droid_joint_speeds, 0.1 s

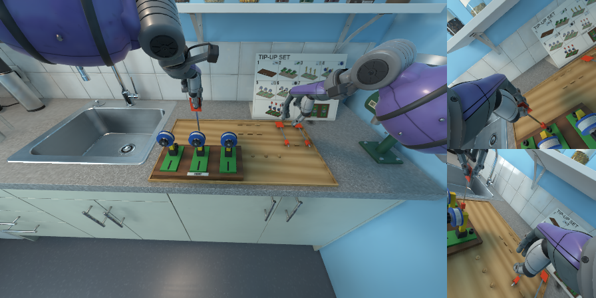R joints 87 51 -44 103 68 -73 15, 575 -194 169, 11 8 -99, 88 45 13, 22, tips 15 28 124, 23 65 125, 6 65 125, -10 40 66. L joints 146 35 -113 104 74 -65 74, 573 99 215, 7 1 -100, -100 -1 -7, 0, tips 15 -41 123, 24 -51 125, 6 -51 125, -10 -42 56. Torso joints 447. Base. Head 2 44. Camera 162 3 425, 72 3 -69, 4 -100 0

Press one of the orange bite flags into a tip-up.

[0.27, -0.23, -0.12, -0.48, 0.25, -0.36, -0.56, 0.77, 0.000, 0.000, 0.000, 0.000, 0.000, 0.000, 0.000, 0.000, 0.000, 0.000, 0.000, 0.000, 0.00, 0.00, 0.00, 0.01, 0.00, 0.00, 0.00, 1.00, 0.000, 0.000, 0.000, 0.000, 0.000, 0.000, 0.000, 0.000, 0.000, 0.000, 0.000, 0.000, 0.000, 0.000, 0.000, 0.00, 0.00, 0.00]
